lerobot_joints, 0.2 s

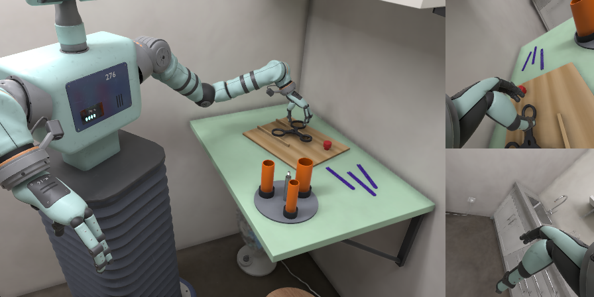R joints 49 94 -23 119 109 -91 71, 444 -342 358, 0 0 -100, 100 0 0, 81, tips 13 -10 103, 18 89 104, 3 90 105. L joints 5 43 37 87 77 -94 8, 393 605 113, 0 -1 -100, -99 -14 0, 42, tips 13 -12 105, 21 -67 106, 6 -67 106. Torso joints 309. Base. Camera 790 -504 721, -47 70 -54, 84 55 -1
{"right_j1.pos": 48.9, "right_j2.pos": 93.5, "right_j3.pos": -22.9, "right_j4.pos": 119.4, "right_j5.pos": 108.6, "right_j6.pos": -91.1, "right_j7.pos": 70.7, "right_grip.pos": 100, "right_thumb_x.pos": 12.6, "right_thumb_y.pos": -10.3, "right_thumb_z.pos": 103.3, "right_index_x.pos": 17.8, "right_index_y.pos": 89.0, "right_index_z.pos": 104.3, "right_middle_x.pos": 3.4, "right_middle_y.pos": 89.6, "right_middle_z.pos": 105.3, "left_j1.pos": 5.2, "left_j2.pos": 43.4, "left_j3.pos": 36.7, "left_j4.pos": 87.1, "left_j5.pos": 77.1, "left_j6.pos": -93.7, "left_j7.pos": 8.3, "left_grip.pos": 52, "left_thumb_x.pos": 12.9, "left_thumb_y.pos": -11.7, "left_thumb_z.pos": 104.6, "left_index_x.pos": 20.6, "left_index_y.pos": -66.6, "left_index_z.pos": 105.8, "left_middle_x.pos": 5.7, "left_middle_y.pos": -66.6, "left_middle_z.pos": 105.8, "t1.pos": 309.1, "forward.pos": 0.0, "left.pos": 0.0, "turn_left.pos": 0.0}

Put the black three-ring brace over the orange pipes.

{"right_j1.pos": 48.9, "right_j2.pos": 93.5, "right_j3.pos": -22.9, "right_j4.pos": 119.4, "right_j5.pos": 108.5, "right_j6.pos": -91.2, "right_j7.pos": 70.7, "right_grip.pos": 100, "right_thumb_x.pos": 12.6, "right_thumb_y.pos": -10.3, "right_thumb_z.pos": 103.3, "right_index_x.pos": 17.8, "right_index_y.pos": 89.0, "right_index_z.pos": 104.3, "right_middle_x.pos": 3.4, "right_middle_y.pos": 89.6, "right_middle_z.pos": 105.3, "left_j1.pos": 5.2, "left_j2.pos": 45.9, "left_j3.pos": 40.0, "left_j4.pos": 76.6, "left_j5.pos": 78.7, "left_j6.pos": -89.8, "left_j7.pos": -2.6, "left_grip.pos": 53, "left_thumb_x.pos": 12.9, "left_thumb_y.pos": -11.8, "left_thumb_z.pos": 104.6, "left_index_x.pos": 20.6, "left_index_y.pos": -66.7, "left_index_z.pos": 105.8, "left_middle_x.pos": 5.7, "left_middle_y.pos": -66.7, "left_middle_z.pos": 105.7, "t1.pos": 309.1, "forward.pos": 0.0, "left.pos": 0.0, "turn_left.pos": 0.0}
